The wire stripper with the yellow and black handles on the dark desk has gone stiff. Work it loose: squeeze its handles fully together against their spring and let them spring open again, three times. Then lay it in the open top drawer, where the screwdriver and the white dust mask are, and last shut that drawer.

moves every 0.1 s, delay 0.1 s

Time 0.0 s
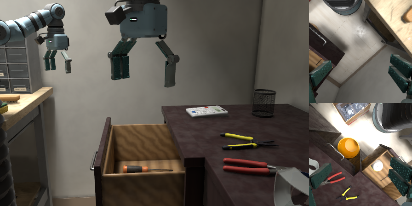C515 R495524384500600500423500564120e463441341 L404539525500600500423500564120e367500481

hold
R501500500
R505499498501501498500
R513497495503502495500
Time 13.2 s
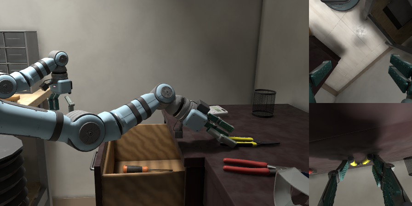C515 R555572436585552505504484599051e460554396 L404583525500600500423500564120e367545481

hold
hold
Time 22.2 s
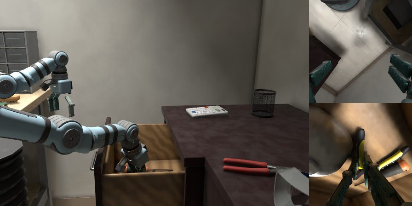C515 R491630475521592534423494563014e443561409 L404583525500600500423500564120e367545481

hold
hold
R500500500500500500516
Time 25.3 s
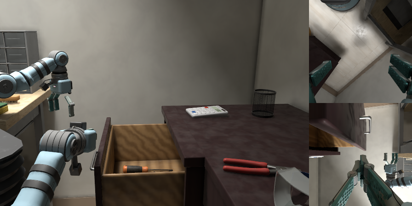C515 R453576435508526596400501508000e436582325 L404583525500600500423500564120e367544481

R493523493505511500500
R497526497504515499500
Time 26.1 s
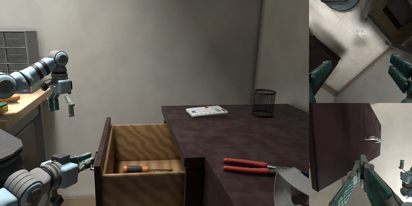C515 R453593433540518590409500541000e397594333 L404583525500600500423500564120e367545481

R517503501500502500500
R521501502
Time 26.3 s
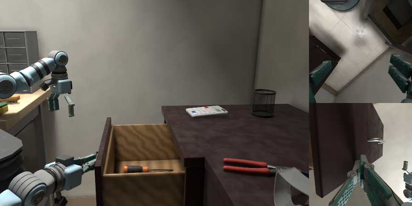C515 R456593434541517590409500541000e400594333 L403583525500600500423500564120e367545481

R529501503
R538501503499501501500
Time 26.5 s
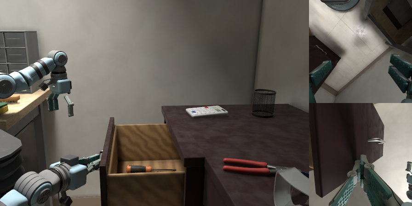C515 R461593434541517590409500541000e406594332 L403583525500600500423500564120e367545481

R546501504
R552501505
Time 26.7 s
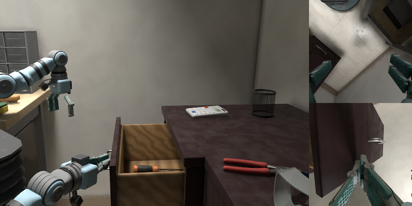C515 R469593435541518590409500541000e416593332 L403583525500600500423500564120e367545481

R555501505499502500500
R556501505498502500500
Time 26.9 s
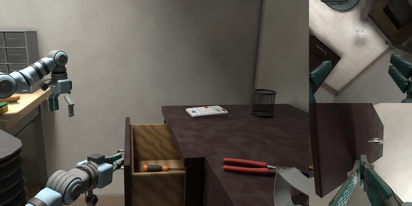C515 R480593436541519589409500541000e426591334 L403583525500600500423500564120e367545481

R555500505
R552500504499502501500
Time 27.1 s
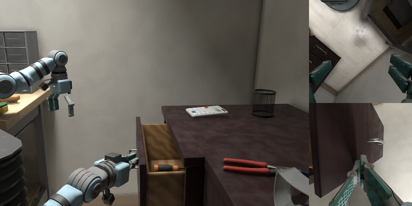C515 R490594437540520589409501541000e434588337 L403583525500600500423500564120e367545481

R547500503
R542500502
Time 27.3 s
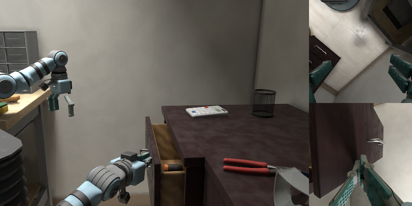C515 R500593438540521589409500541000e440587340 L403583525500600500423500564120e367545481

R537500502499502500500
R532500501
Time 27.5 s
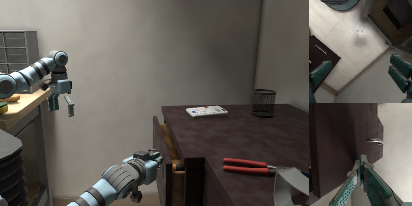C515 R507593439540521589409500541000e443585343 L403583525500600500423500564120e367545481

R528500501
R523500501
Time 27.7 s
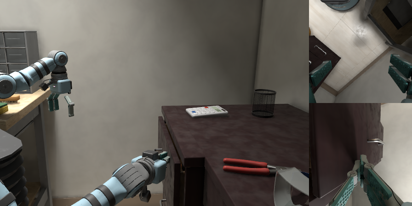C515 R512593440541521589409500541000e446584346 L403583525500600500423500564120e367545481

R517500500
R512500500
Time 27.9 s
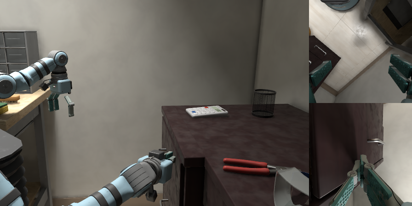C515 R515593440541521589409500542000e447583348 L403583525500600500423500564120e367545481

R508500499500502500500
hold
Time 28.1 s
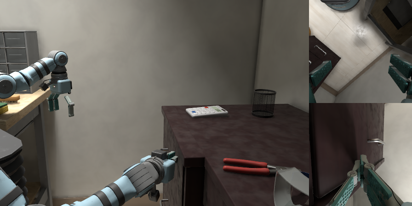C515 R515593440541522589409500542000e448583348 L403583525500600500423500564120e367545481

hold
R505500499
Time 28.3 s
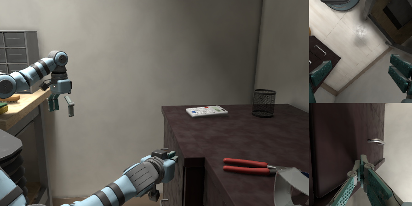C515 R515593440541522588409500542000e448583348 L403583525500600500423500564120e367545481

R506500499
R507500499
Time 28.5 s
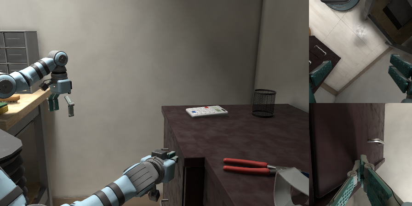C515 R516593440541522588409500542000e448583348 L403583525500600500423500564120e367545481

R508500499
R509500499
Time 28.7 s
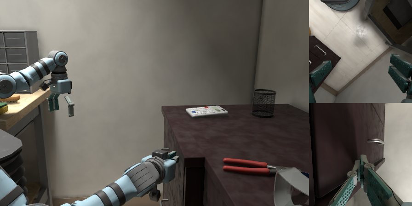C515 R516593440541521588409500542000e448583349 L403583525500600500423500564120e367545481

R509500499
R502501500500500500500
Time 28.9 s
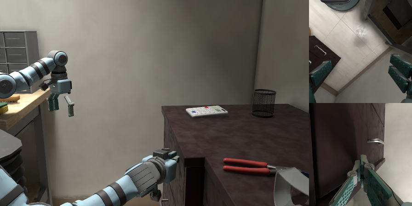C515 R516593440541522589409500542000e448583349 L403583525500600500423500564120e367545481

R502501499500501500500
hold
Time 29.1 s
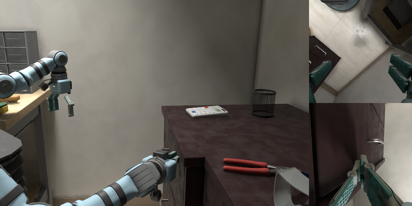C515 R516594440541522589409500542000e448583349 L404583525500600500423500564120e367545481

R502499499
hold
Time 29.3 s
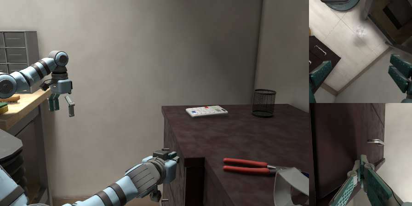C515 R516594440541522589409500542000e448583349 L404583525500600500423500564120e367545481

hold
R491497498500502500511
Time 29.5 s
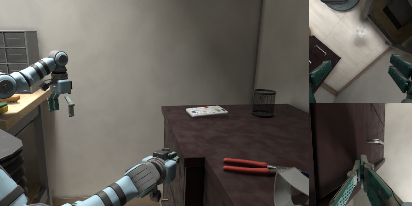C515 R516594440541522588409500542000e448583349 L404583525500600500423500564120e367545481

R480495496500502500532
R472495496
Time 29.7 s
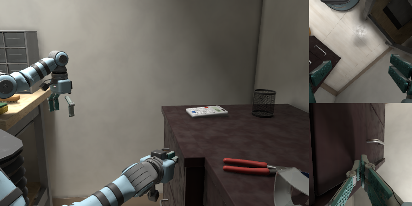C515 R513593439543522588410501544015e446584346 L404583525500600500423500564120e367545481

R471494497500499500539
R472495498 L500500500
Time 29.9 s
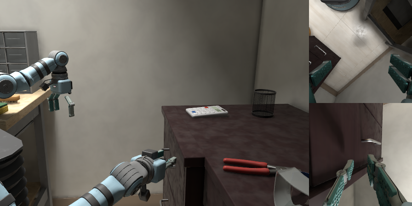C515 R507592438543522588410501544041e443585342 L404583525500600500423500564120e367545481

R475496499501499500534
R479497501
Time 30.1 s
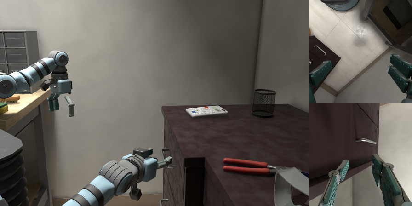C515 R502591438543522588410501544062e441586340 L404583525500600500423500564120e367545481

R481497502500499500534
R484497503
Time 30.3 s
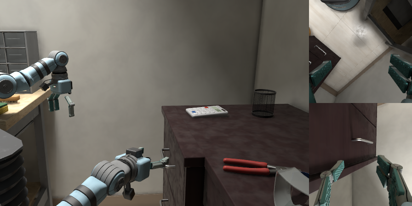C515 R498591438543522588410501544083e439587339 L404583525500600500423500564120e367545481

R486498504500500500528
R488499504
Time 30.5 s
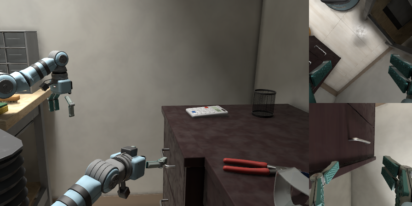C515 R495591439543522588410501544104e437588339 L404583525500600500423500564120e367545481

R490499504500499500516
R493499505
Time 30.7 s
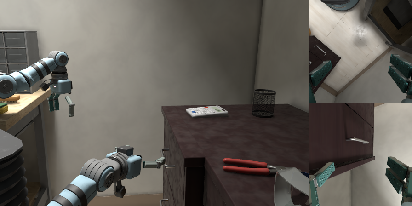C515 R492590440543522588410501544118e435589340 L404583525500600500423500564120e367545481

R495500504
hold
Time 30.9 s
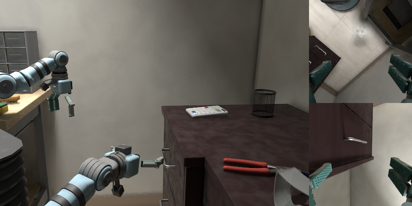C515 R491590441543522588410501543120e434590341 L404583525500600500423500564120e367545481

hold
hold
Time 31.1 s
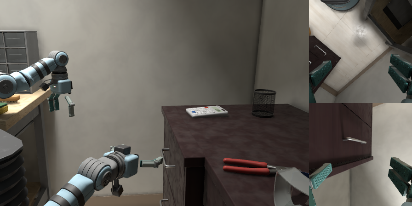C515 R491591441542522588410501543120e434590341 L404583525500600500423500564120e367545481

hold
hold
